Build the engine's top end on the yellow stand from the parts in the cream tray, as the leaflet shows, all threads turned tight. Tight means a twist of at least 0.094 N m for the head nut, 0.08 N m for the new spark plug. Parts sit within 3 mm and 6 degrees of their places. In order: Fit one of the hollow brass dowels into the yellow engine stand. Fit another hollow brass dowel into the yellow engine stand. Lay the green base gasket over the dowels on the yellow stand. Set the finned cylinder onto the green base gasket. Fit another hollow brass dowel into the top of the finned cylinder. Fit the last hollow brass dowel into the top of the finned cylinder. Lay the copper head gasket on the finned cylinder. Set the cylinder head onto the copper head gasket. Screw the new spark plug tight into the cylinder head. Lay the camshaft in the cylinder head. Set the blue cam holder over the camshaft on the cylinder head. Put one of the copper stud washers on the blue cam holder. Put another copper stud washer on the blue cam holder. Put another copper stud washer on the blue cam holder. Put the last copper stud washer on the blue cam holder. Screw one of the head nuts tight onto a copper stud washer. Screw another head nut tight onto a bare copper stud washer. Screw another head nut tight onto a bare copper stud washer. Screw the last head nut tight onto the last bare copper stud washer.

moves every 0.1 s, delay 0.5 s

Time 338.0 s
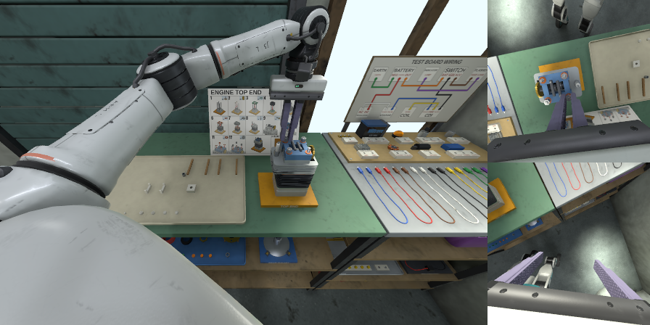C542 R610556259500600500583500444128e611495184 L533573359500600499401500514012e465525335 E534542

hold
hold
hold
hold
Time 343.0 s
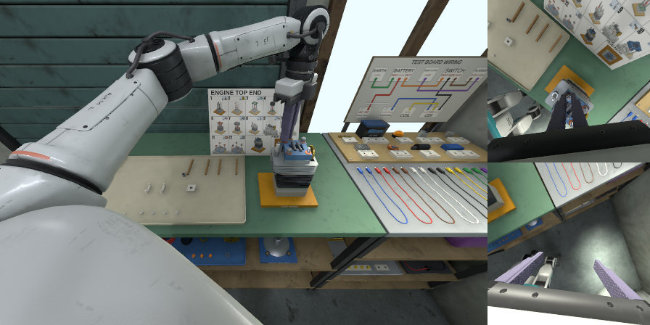C542 R610556259500600500583500444128e611495184 L533572359500600499567500574012e464520334 E534542

L500499500500552500500
L500499500500552500500
L500499500500552499500
L500499500500551499500
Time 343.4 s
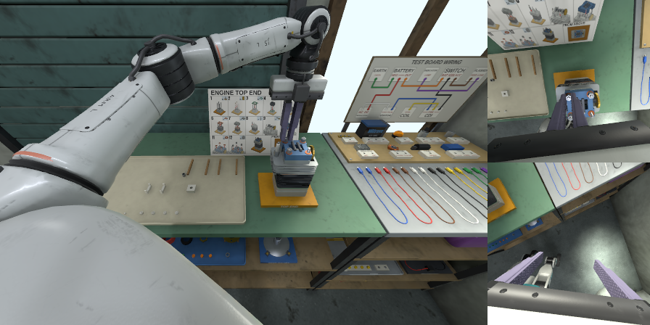C542 R610556259500600500583500444128e611495184 L533572359499600499600500496012e465521334 E534542

L500499500500551500500
L500499500500552500500
L500499500500552500500
L500499500500552500500
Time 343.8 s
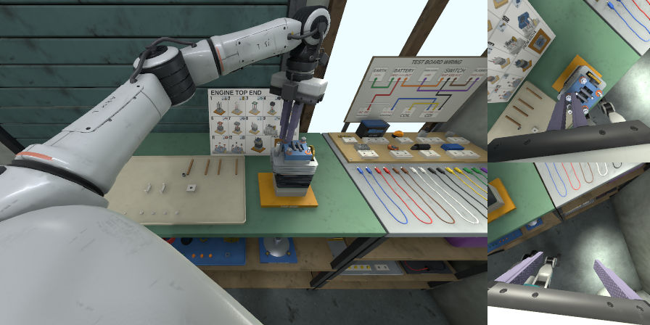C542 R610556259500600500583500444128e611495184 L533573359499600499567500426012e465522335 E534542

L500499500500552500500
L500499500500551500500
L500499500500551500500
L500499500500552500500
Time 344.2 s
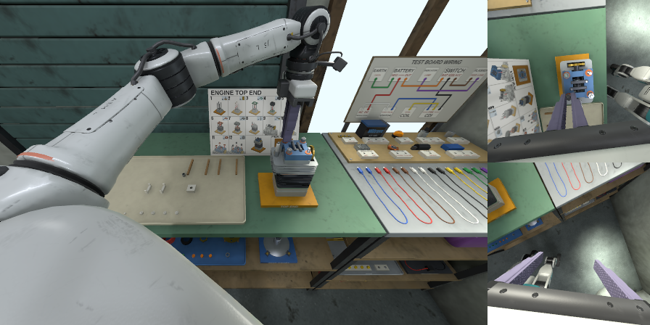C542 R610556259500600500583500444128e611495184 L533573359500600500505500400012e465523335 E534542

L500499500500552500500
L500499500499548500500
L500499500499530500500
L500499500500511500500
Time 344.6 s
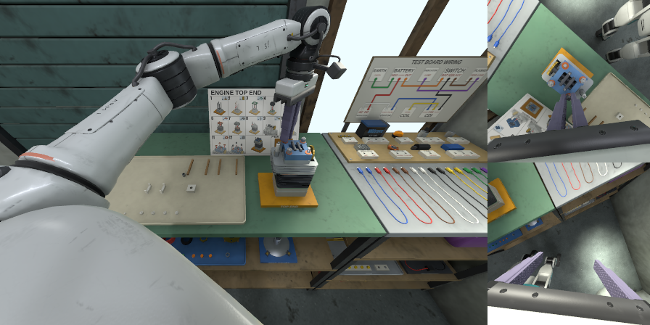C542 R610556259500600500583500444128e611495184 L533573359500600500426500432012e465524335 E534542

hold
hold
L500499500500501500510
L500499499500501500509
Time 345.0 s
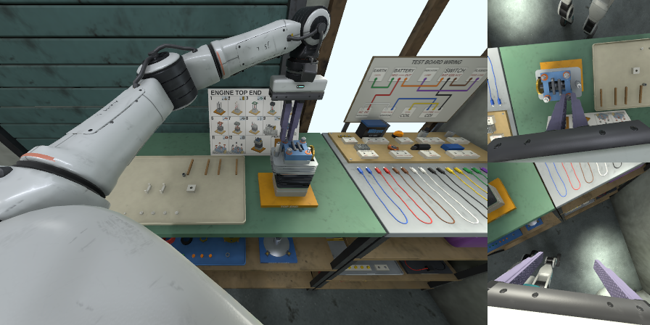C542 R610556259500600500583500444128e611495184 L533573359500600500400500502013e465525335 E534542

hold
hold
hold
hold
hold
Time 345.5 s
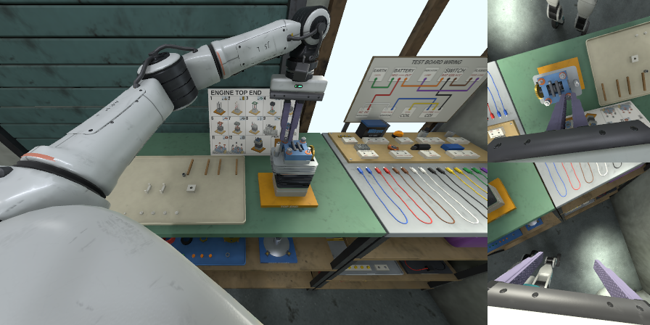C542 R610556259500600500583500444128e611495184 L533573360500600500401500511013e465525335 E534542

hold
hold
hold
L500501501
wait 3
L500500500500483500500
L500500500500467500500e497496499
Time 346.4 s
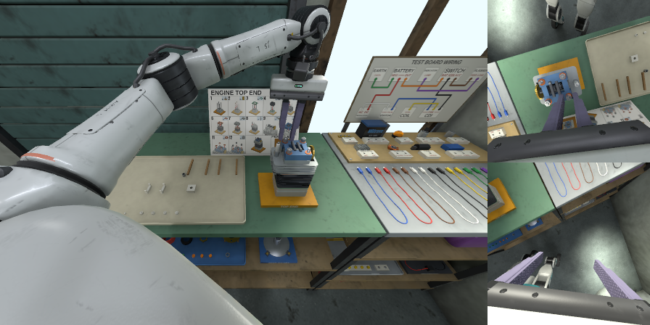C542 R610556259500600500583500444128e611495184 L533572359500600500401500512022e465525335 E534542

L499499500500461500500
L499497500500464500500
L497488500500478500500
L492481501500491500503
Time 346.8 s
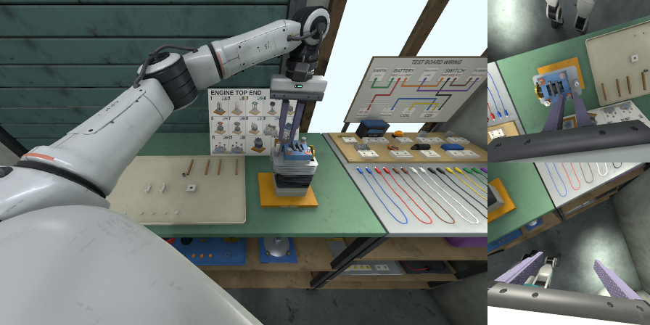C542 R610556259500600500583500444128e611495184 L533573360500600500400500509022e465525335 E534542

L482489502500490500500e484493502
L472503503500485500500e470499505
L465512504500482500500
L461516505500481500500
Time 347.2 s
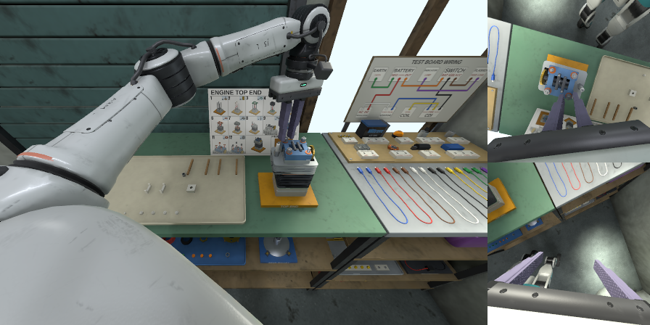C542 R610556259500600500583500444128e611495184 L533571360500600499410500457022e465523335 E534542

L460517505500481500500
L460516504500481500500
L460516504499481501500
L460517504499481501500
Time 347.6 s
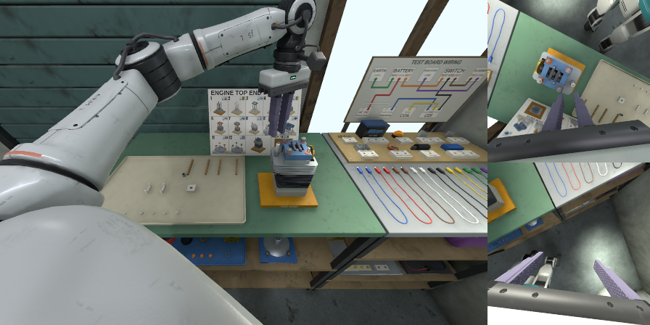C542 R610556259500600500583500444128e611495184 L524569361500600500420500441025e457521336 E534542

L460517505500481500500
L460516505500481500500
L460516505500481500500
L461517504500481500500
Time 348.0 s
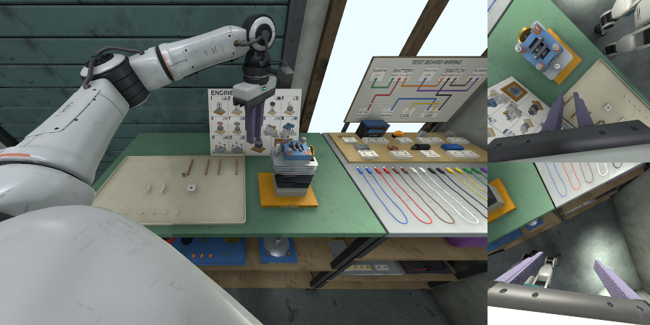C542 R610556259500600500583500444128e611495184 L506576363500600500440501420025e439525337 E534542

L461517504499481500500
L460516505499481500500
L460516505500481501500
L460517504500481501500
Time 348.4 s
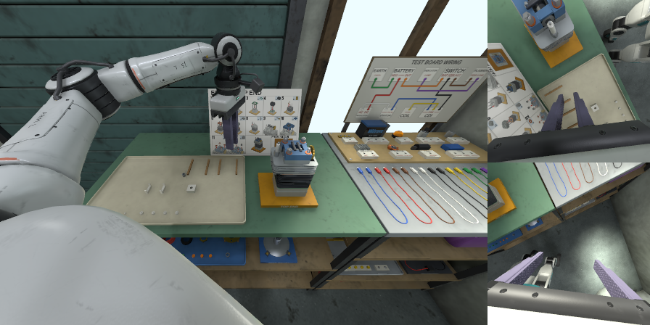C542 R610556259500600500583500444128e611495184 L488584365500600500466500406025e423530334 E534542

L461517504500481500500
L460516505500481500500
L460516505500481500500
L461517505500481500500
